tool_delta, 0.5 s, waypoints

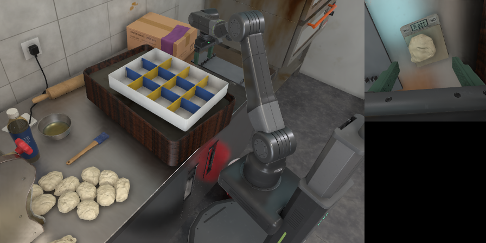R 174 826 1328, -1 100 0, -72 0 -70, 91. Base. Camera 1766, 6 69 72, 100 -8 0

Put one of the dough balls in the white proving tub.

R493493533500501514500 B500500500
